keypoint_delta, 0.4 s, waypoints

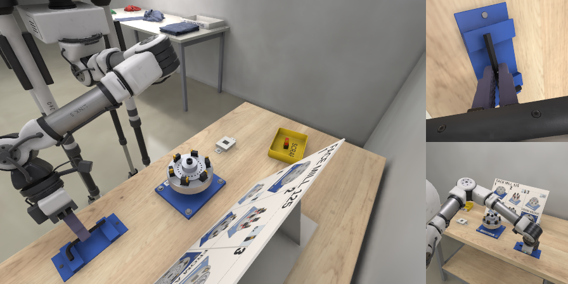R -287 477 235, 40 87 -29, 66 -50 -56, 7. Base. Camera 1329, 1 64 77, 100 -2 0

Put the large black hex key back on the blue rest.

R496509499510495499502501506 B500500500
